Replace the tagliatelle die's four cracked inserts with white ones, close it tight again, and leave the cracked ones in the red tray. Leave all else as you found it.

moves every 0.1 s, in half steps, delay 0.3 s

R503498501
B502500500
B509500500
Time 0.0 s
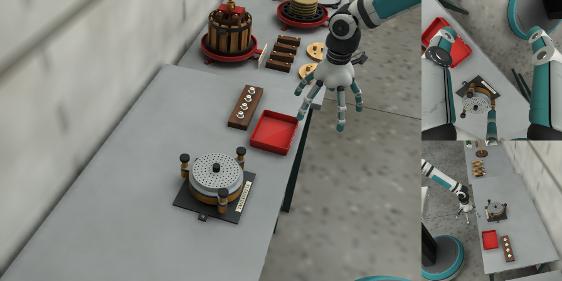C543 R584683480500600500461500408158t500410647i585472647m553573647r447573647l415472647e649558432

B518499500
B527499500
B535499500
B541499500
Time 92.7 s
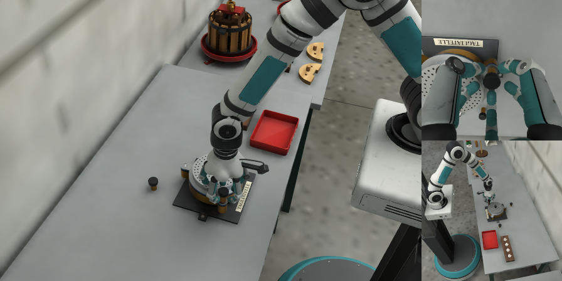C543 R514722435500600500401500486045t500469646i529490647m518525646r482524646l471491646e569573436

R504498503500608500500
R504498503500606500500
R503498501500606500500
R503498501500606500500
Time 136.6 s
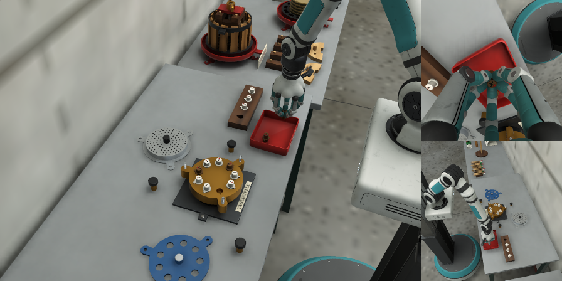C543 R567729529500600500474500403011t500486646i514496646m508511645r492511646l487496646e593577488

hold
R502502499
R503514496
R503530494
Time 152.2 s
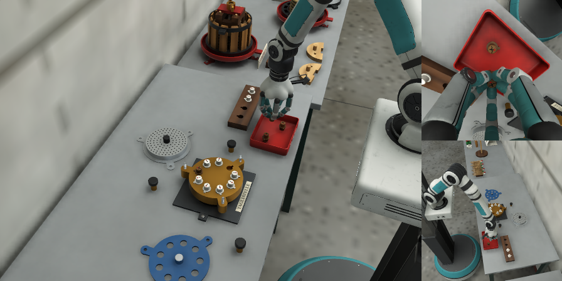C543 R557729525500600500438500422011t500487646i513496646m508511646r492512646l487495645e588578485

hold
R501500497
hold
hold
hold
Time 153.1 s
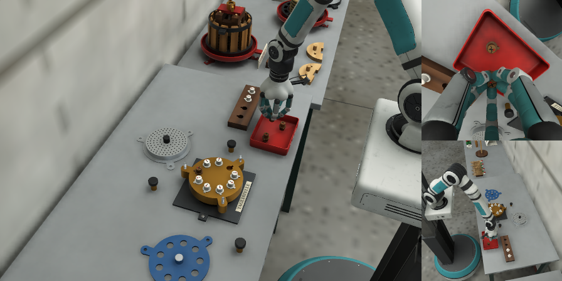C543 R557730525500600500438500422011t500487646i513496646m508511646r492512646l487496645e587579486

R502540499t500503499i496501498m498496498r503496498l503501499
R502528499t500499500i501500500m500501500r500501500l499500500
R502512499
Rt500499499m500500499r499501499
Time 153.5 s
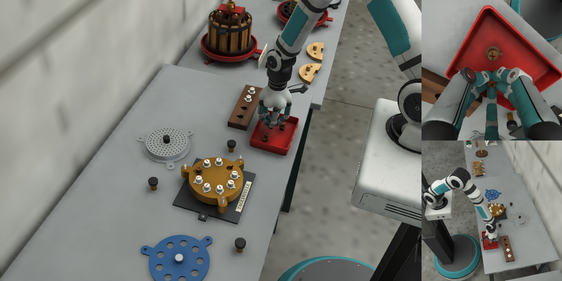C543 R557740526500600500438500422012t500487647i513496646m508512646r491512647l486496646e584585491

Ri501500499m501500499l499500499
R502500499t500497500i503499500m502502500r498502500l497499500
Rt500492500i507498500m505506500r496505500l492497500
R502492499t500496500i503499500m502503500r498502500l496499500
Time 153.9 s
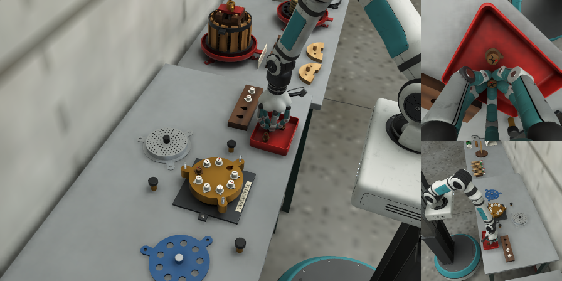C543 R557742526500600500438500422016t500485646i515495646m509513646r490514646l485495646e583587492

R502474499t500498500i502499500m501501500l498499501
R501452502500502500500l501500501
R497434511500506500500
R487430527500512500500
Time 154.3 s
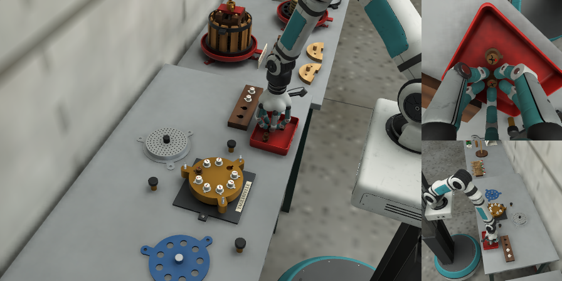C543 R557740526500600500438500422025t500480646i519494646m512517646r488517646l480494646e584585491

R473442557500522500500
R460462584500530500500
R451482600500534500500
R450496603500534500500
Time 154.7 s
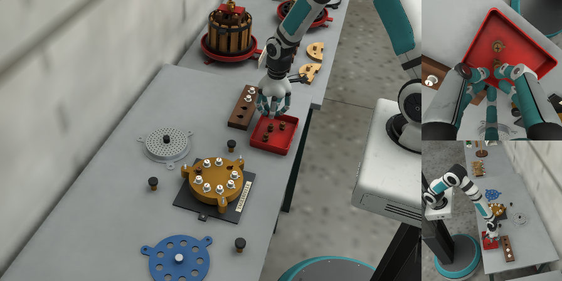C543 R554726532500600500430500428024t500480646i519494646m512516646r488516646l481494646e588579487

R454506598500532500500
R464514582501526502500
R476522553501516502500
R487522527501508502500
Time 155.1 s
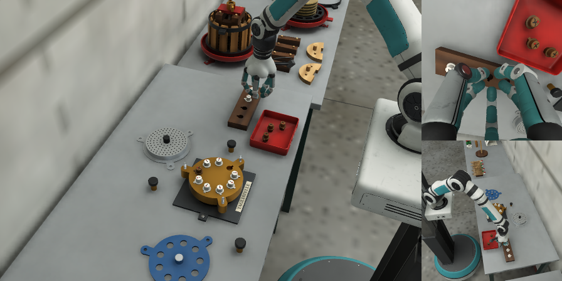C543 R543725554500600499415500448024t500480646i519494646m512516646r488516646l481494646e584590495

R496512509
hold
R501498497502500499500
hold
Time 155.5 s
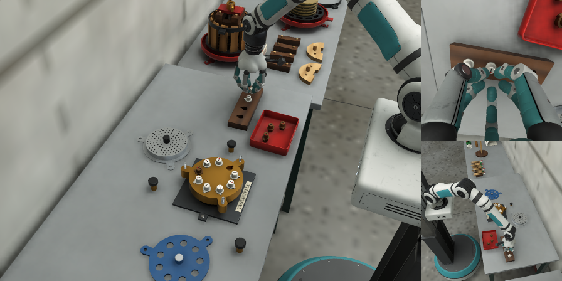C543 R540729562500600499411499455024t500480646i519494646m512516646r488516646l481494646e583598500

hold
R502512499
R504526498
R502536499
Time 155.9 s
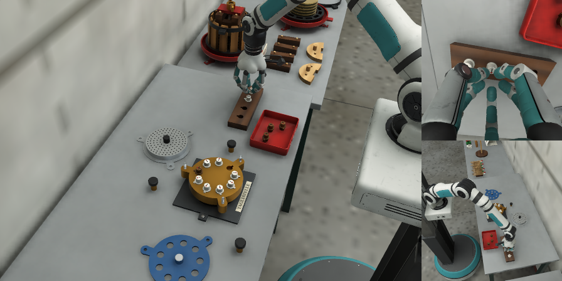C543 R540729562500600500411500455024t500480646i519494646m512516646r488516646l481494646e582598500

R502536499t500501500i499500500r501499500l501501500
R501532497t500504500i496501500m498497500r503497500l504502500
R501524497t500504500
R501512497t500504500i496501500r503496500l505501500
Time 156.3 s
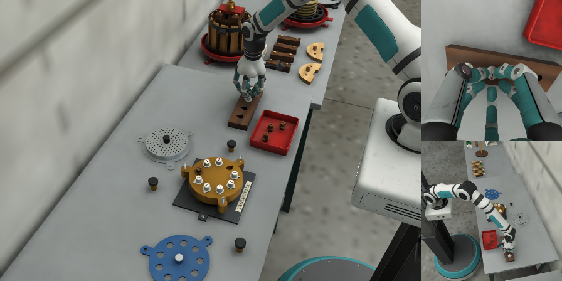C543 R540736562500600500411500455024t500481646i519494646m512516646r488516646l481494646e581602502

R502502499500498500500t500504500i496502500m498497500r502496500l505501500
Rt500504500i496502500m498497500r502497500
Rt500499500i501500500m498497500r499501500l501500500
Rt500503498i495501497m498497498r502496498l505502497
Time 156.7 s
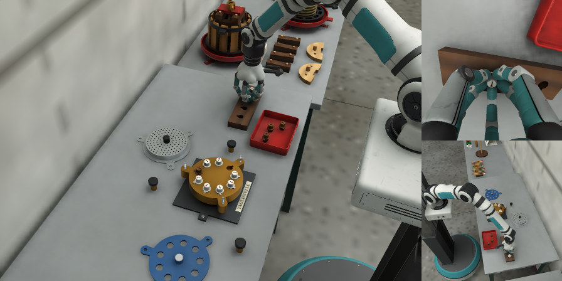C543 R540740562500600500411500454015t500485647i515495647m510513646r491512646l486495647e580605502

Rt500508495i488503493m494492494r507490494l512504493
R501496497t500513493i482506490m491487490r511485490l518506489
R501484497t500513493i482506489m490486490r510485489l518506488
R502468499
R502452499
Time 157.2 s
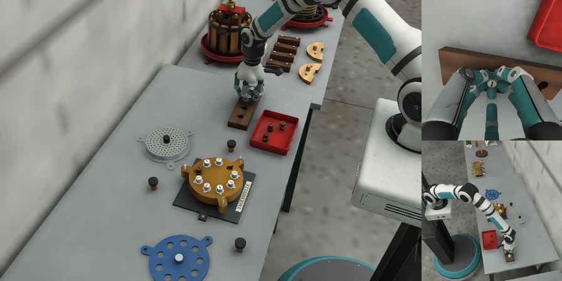C543 R540740562500600500411500454012t500486646i514495646m508512646r492511646l487496647e580605502

R502436495501502502500l517505489
R498418483500516500500
R493406465500532500500
R485418433500552500500
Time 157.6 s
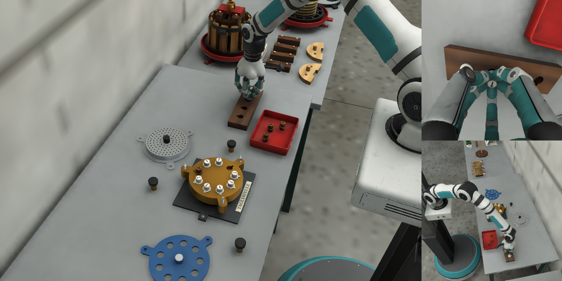C543 R540733562500600500411500454011t500487646i513495646m508512646r492511646l488496646e582598500

R481442404500568500500
R478470385499576498500
R475488378498580501500
R476496375498582501500
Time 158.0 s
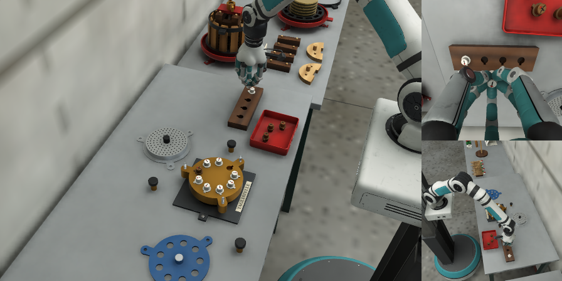C543 R537715552500600501402500482011t500487646i513495646m508512646r492511646l488496646e584583489

R476498375498582501500
R476498377498580501500
R476500380498580501500
R477500381498578501500
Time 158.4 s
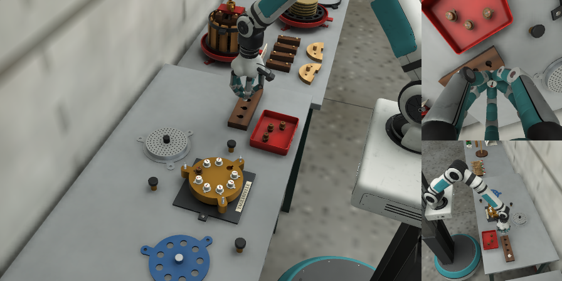C543 R532713526500600501408500540011t500487646i513495646m508512646r492511646l488496646e582575476

R477498383497578499500
R477498383498578501500
R477500383500578500500
R478510389500568500500
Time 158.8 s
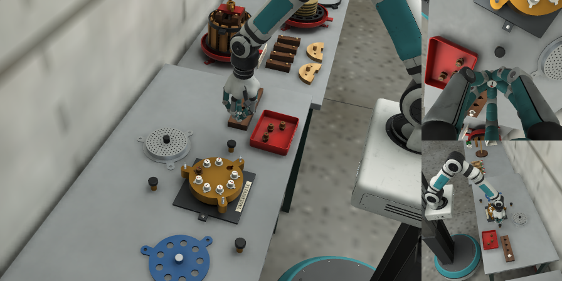C543 R526713499500600501445500584011t500487646i513495646m508511646r492511646l488496646e580570464

R480520402498552501500
R487536432498532501500
R494550467498514501500
R500550491
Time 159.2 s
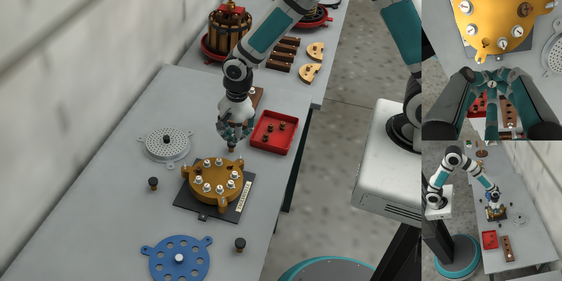C543 R521715475501600501495499600011t500487646i513495646m508511646r492511646l488496646e576569453

R502538499
R504522500
hold
hold
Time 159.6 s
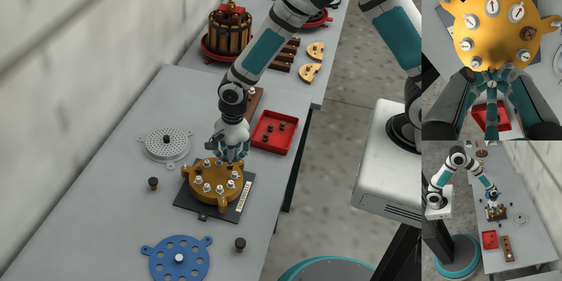C543 R519724468501600500505500600011t500487646i513495646m508511646r492511646l488496646e569575453

hold
hold
hold
R502498504
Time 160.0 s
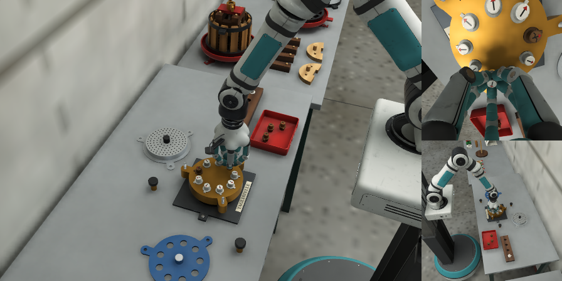C543 R519726468500600500505500600011t500487646i513495646m508511646r492511646l488496646e568575453

hold
R504498503
hold
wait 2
R503500501
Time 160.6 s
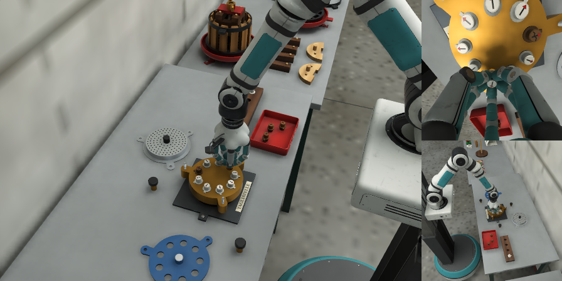C543 R520726468500600500505500600011t500487646i513495646m508511646r492511646l488496646e568575453

R503502501500498500500
R503506501i483507489m491486490l517504489
R503508501
R503510501
R503510501
R503510501
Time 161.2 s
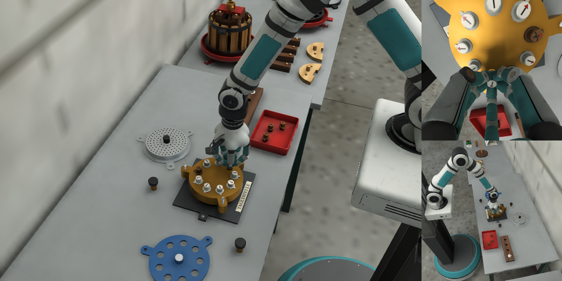C543 R520728468501600500504500600011t500487646i513495646m508511646r492511646l488496646e567576453

R503510501
R503510501
R503508501
R503508501
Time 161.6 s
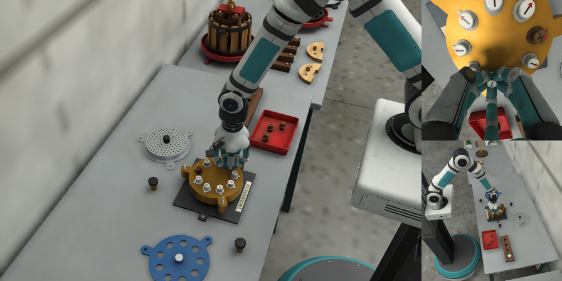C543 R520730468501600500504500600011t500487646i513495646m508511646r492511646l488496646e566578454

hold
R501498502
hold
R503500501
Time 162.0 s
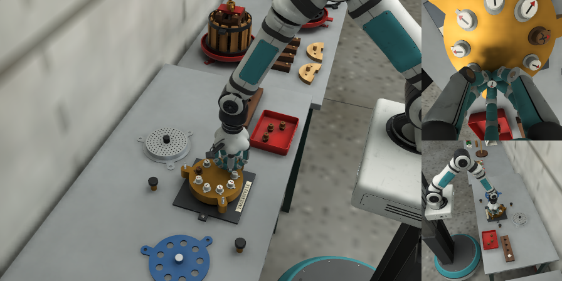C543 R520731468500600500504500600011t500487646i513495646m508511645r492511645l488496646e565579454

hold
hold
hold
Rt500510494i485506490m493488492r507488492l515505491
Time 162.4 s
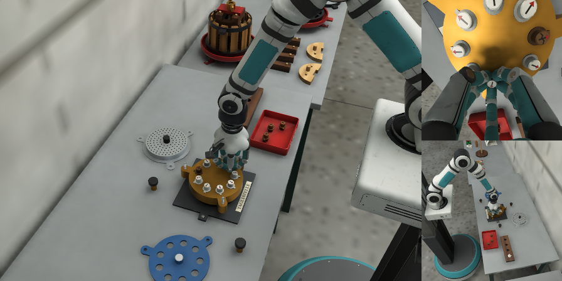C543 R520731468500600500504500600011t500487646i513495646m508511645r492511646l488496646e565578454

R503500501500498500500t500504498i494503497m497495497r503495497l506502497
Rt500499500i501500500m500501500r500501500l500499500
hold
Rt500499500m501500500r500501500l499500500
Ri501500500m501500500r499501500
Rt500498500i502499500m501501500r498502500l498500500
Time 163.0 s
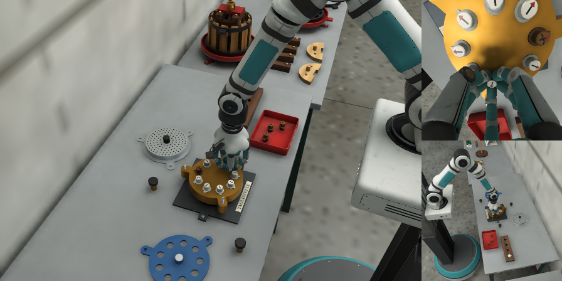C543 R520731468501600500503500600015t500485646i515495647m509513646r492512646l486495647e565578454

Rt500493499i506498499m504505499r496506500l493498499
Rt500493500i506498500m504506500r494507501l492498499
R503492501r494508501l494498500
R505474502m501502501r494507502
R503458501t500502501i498501501m499499501r499500502l502501501
R493450499500494500500t500502499i497501499m499498499r501498499l502501499
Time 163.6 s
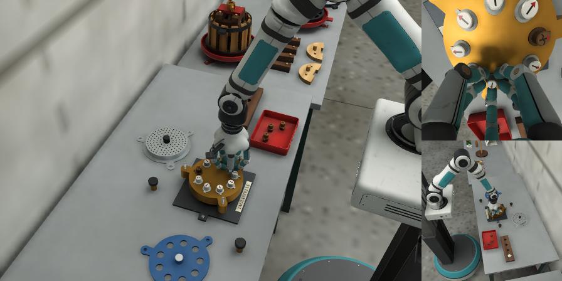C543 R519731468501600500503500600026t500478646i520493646m512517646r489516645l480494646e566578454

R478454496500478500500t500507497i490503496m495493496r507491496l509503496
R451468492500448500500t500501500i499500500m499498500r501498500l501500500
R430486487500424500500t500501500i499500500m500499500r500499500l501500500
R420498485500412500500t500504498i494502497m497495497r503496497l506502497
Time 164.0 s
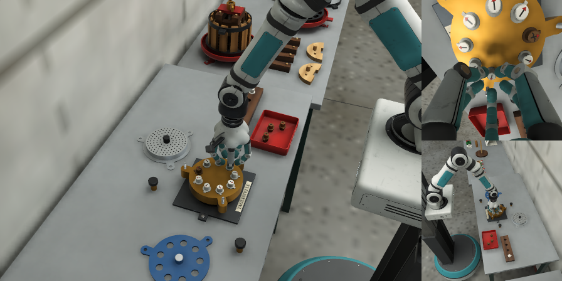C543 R518723468500600500499500600027t500480646i519494646m512517646r487518646l480494646e570573452

R427508486498420501500t500499501i502500501m501501501r500500501l498499501
R447522489498442501500l497499502
R468532494500464500500
R488534499i503499501r499501501
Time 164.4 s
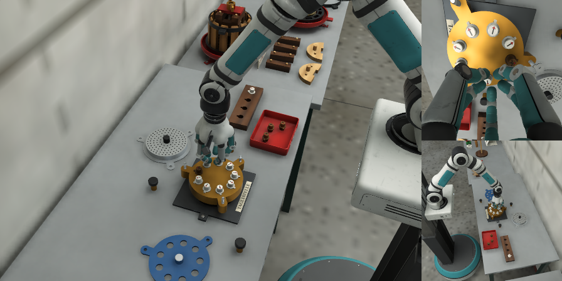C543 R503720465500600501447500585017t500484644i514495644m510513644r490514644l485495644e564579450

R498530501t500503500i498500500m499499500r501499500l502501500
R503526501499500503500t500505500i496501500m498497500r503496500l505502500
R503520501t500505500
Rt500505500i495502500m498497500r503496500l505502500
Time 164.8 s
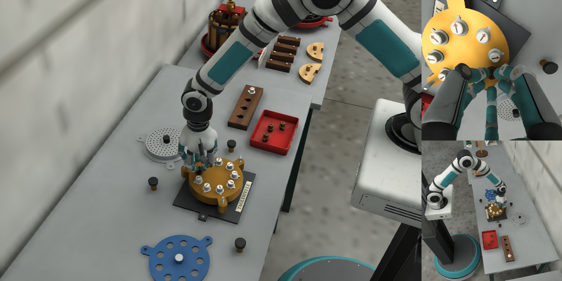C543 R497727464501600500429500570023t500481647i518494646m512516646r488516646l481494647e558585450

Rm497497500r503496500l504501500
R503498501500500500500t500500499i499500500m497497501r500500499
Rt500505497i494502496m497496497r504494496l506502496
Rt500510494i487504492m493491493r508489492l513504492
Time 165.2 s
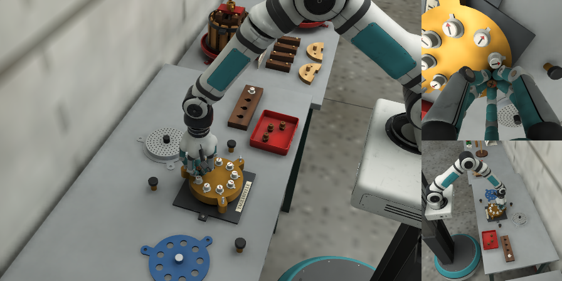C543 R497731464500600500429500570015t500486647i515495647m510513646r491513647l486496647e557587451

Rt500514492i482506488m490486488r512484488l518506487
Rr511485489
Rl517506489
R503486501m490487490
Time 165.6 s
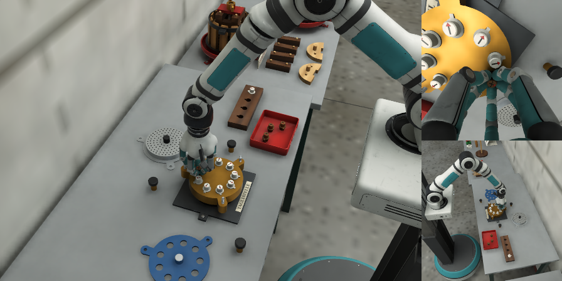C543 R497731464500600500429500570012t500487646i513496646m509512646r491511646l487496646e557587451

R503470501
R503452501
R504440503
R515438512
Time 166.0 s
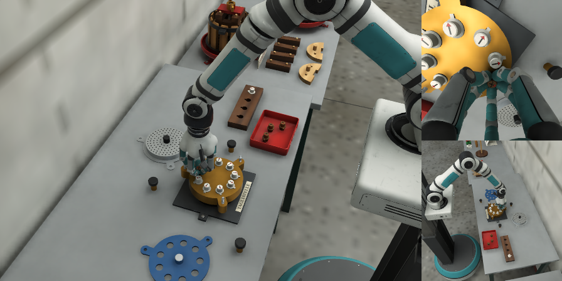C543 R497729464500600500429500570012t500487646i513496646m509511646r492511646l488496646e558585450

R534444525
R562460549
R587476567
R602488578
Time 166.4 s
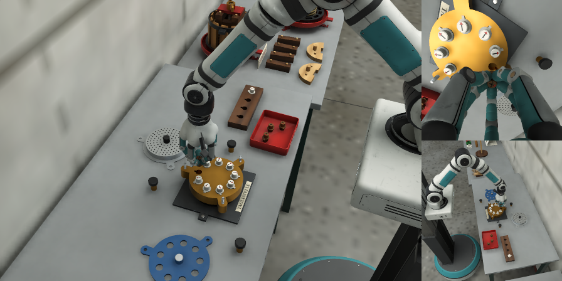C543 R498717465500600500429500570012t500487646i513496646m509511646r492511646l488496646e566577450

R605496581
R606500582
R606500582
R606498582
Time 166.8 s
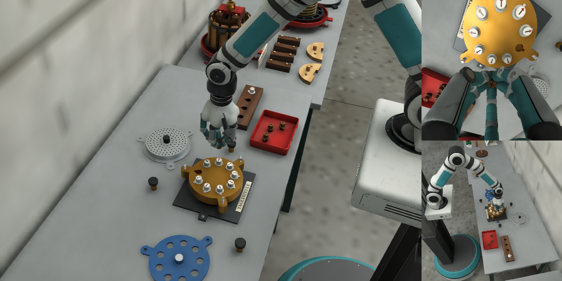C543 R517713480500600500429500570012t500487646i513496646m509511646r492511646l488496646e577570457

R607498580
R605504581
R602514580
R588538569
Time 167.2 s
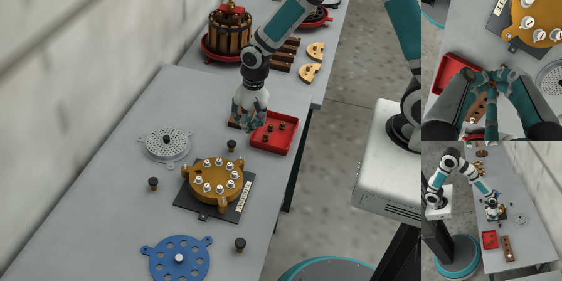C543 R539713497500600500429500570012t500487646i513496646m509511646r492511646l488496646e588566465

R568564553
R541568531
R518558513
R506534503i483504489r511486489l517505489
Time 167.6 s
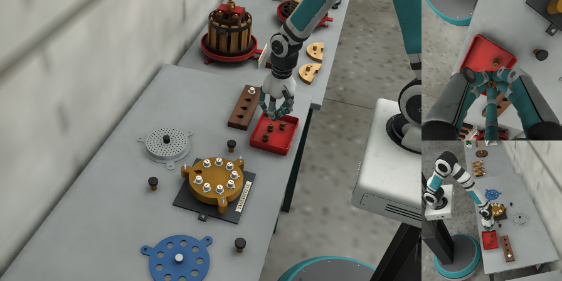C543 R559719512499600500429500570012t500487646i513496646m509511646r492511646l488496646e592569476

hold
R502500499
hold
hold
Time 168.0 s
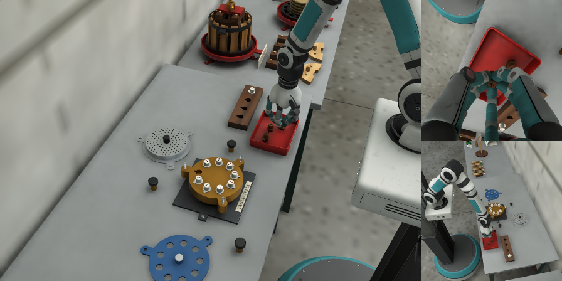C543 R563729516500600500429500570012t500487646i513496646m509511646r492511646l488496646e590574482

hold
R501498497
hold
hold
hold
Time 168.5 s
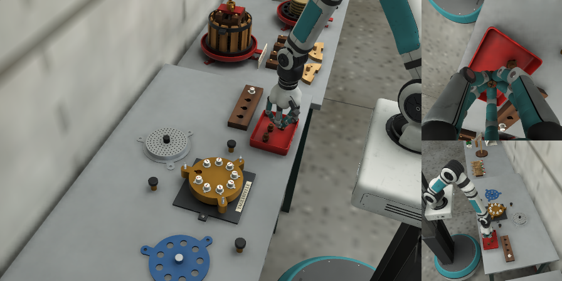C543 R563729516500600500429500570012t500487646i513496646m509511646r492511646l488496646e590574482

R502514499
R502532499
R500544500t500512493m490487489r511487490
R502546499t500509495i487503492m492490492r508490493l513504492
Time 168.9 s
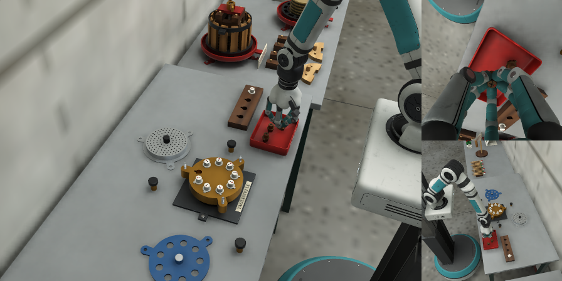C543 R563730515500600500429500570012t500487646i513496646m509511646r492511646l488496646e589575482

R502540499t500503499i495501498m497496498r503496498l504501498
R504528498t500499500i501500500m500500501r499500500l499500500
R504514498
R502502499t500499499m500500499r500501499
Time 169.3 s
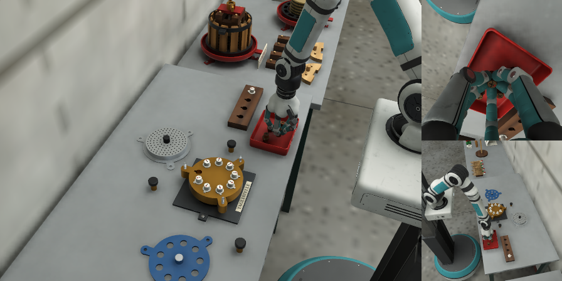C543 R563740515500600500429500570012t500487646i514496646m509512646r492511646l487496646e585582488

Ri501500499m501501499r500501499l499500499
Rt500497499i503499499m502503499r499503499l497499499
Rt500493500i507498500m505507500r496506500l492498500
R502494499t500496501i503499501m503504501r498503501l496499501
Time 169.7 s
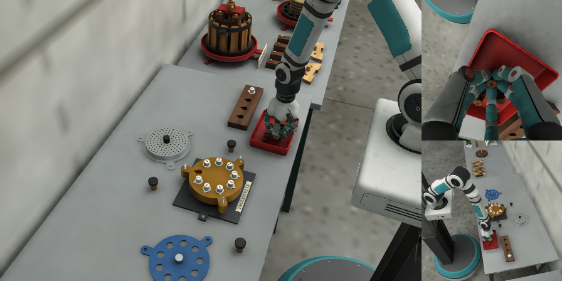C543 R563742515500600500429500570016t500485646i515495646m510512646r490513646l486495646e584583489

R502476499m501502501r499501501l498499501
R500456500
R499436507m499499500
R495428521
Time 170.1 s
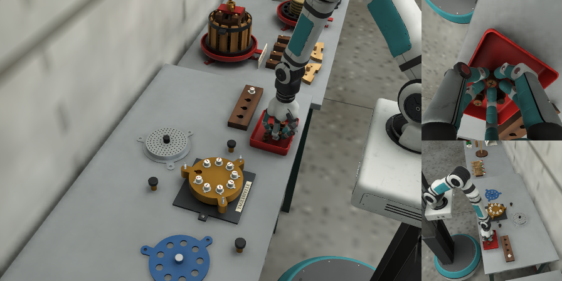C543 R563740515500600500429500570026t500480647i519494647m513517646r488517646l481494647e585582488

R486436550
R475454578
R468474598
R465488606
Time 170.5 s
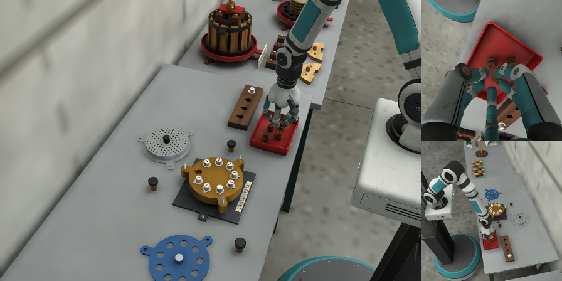C543 R561726521500600500429500570024t500480647i519494647m512516646r488516646l481494647e590574482

R467496610
R467498610
R467500610
R467504605
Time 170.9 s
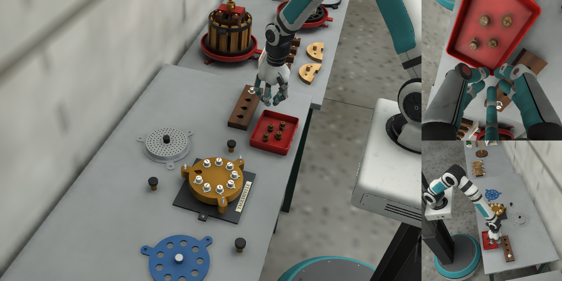C543 R554723543500600500429501570024t500480647i519494647m512516646r488516646l481494647e589581490

R469510597
R475518581
R482526552
R491526525
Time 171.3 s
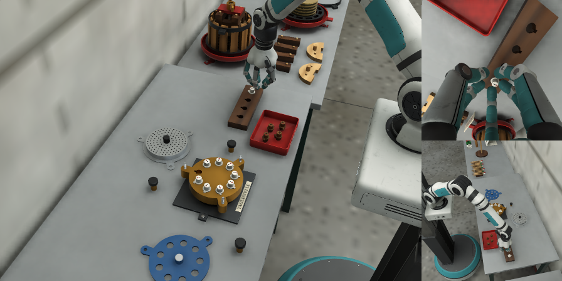C543 R547724566500600499429501570024t500480647i519494647m512516646r488516646l481494647e587595500

R497512508
hold
hold
R501498497
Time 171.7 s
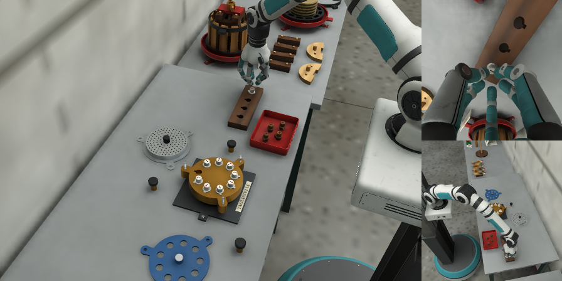C543 R544729574500600500429501570024t500480647i519494647m512516646r488516646l481494647e585604505

hold
hold
R501508497
R501520497
R501532497
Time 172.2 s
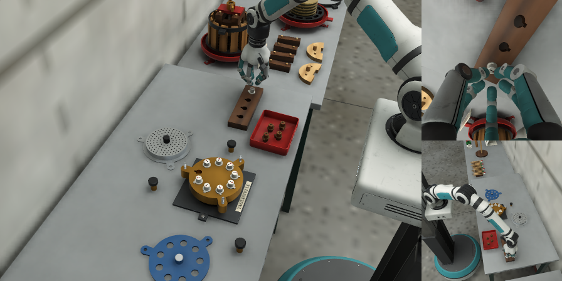C543 R544729574500600500429500570024t500480647i519494647m512516646r488516646l481494647e585604505

R501538497t500501500i499500500l501500500
R501536497t500505500i496501500m498498501r502497500l504501500
R501526497t500505500i495501500m498497501r503496500l505502500
R501514497t500506500i495502500m497496500l505502500
